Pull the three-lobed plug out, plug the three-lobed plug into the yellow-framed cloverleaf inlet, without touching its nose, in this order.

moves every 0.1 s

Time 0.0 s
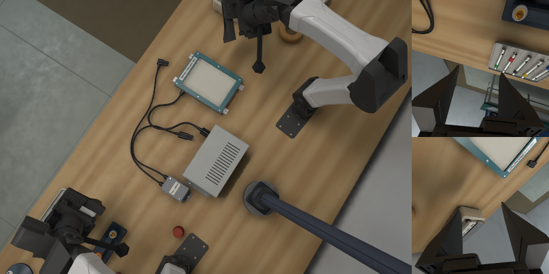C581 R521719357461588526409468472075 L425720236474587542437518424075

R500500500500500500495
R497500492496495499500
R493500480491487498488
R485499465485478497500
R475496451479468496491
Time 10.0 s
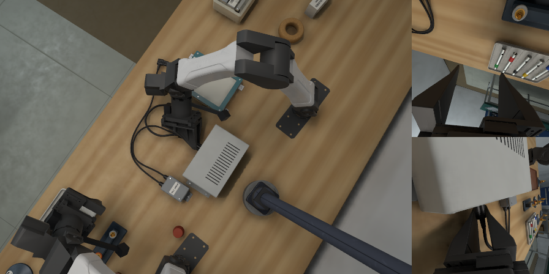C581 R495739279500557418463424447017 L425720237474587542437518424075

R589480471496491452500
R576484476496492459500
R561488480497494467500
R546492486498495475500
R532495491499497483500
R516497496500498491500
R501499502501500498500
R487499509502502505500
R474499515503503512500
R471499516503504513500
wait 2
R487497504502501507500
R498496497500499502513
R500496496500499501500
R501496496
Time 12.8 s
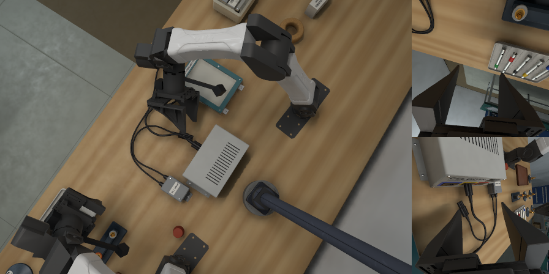C581 R489722294496558418464423447075 L425720237474587542437518424075

R496485513501499498500
R499494508
hold
hold
hold
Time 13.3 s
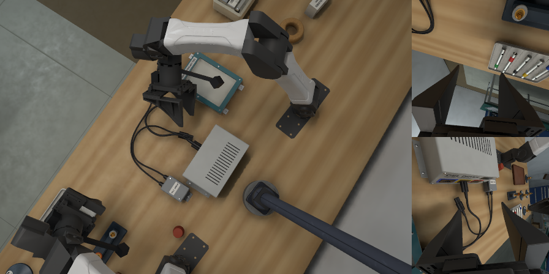C581 R487717296496558418465423447075 L425720237474587542437518424075

hold
hold
hold
hold
hold
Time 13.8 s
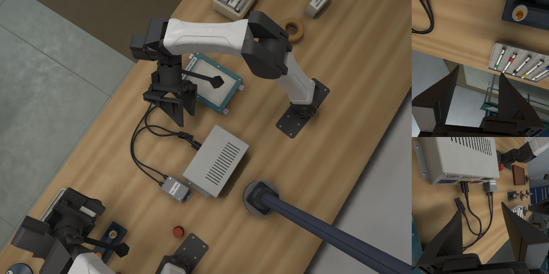C581 R488717296497558418464423447075 L425720237474587542437518424075

hold
hold
hold
hold
hold
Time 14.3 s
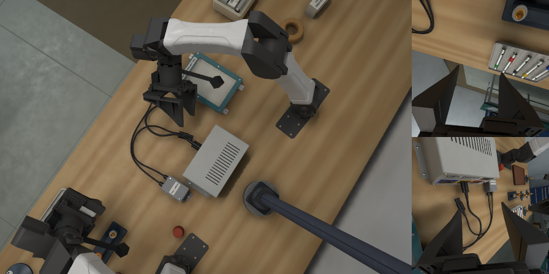C581 R488717296497558418464423447075 L425720237474587542437518424075

done
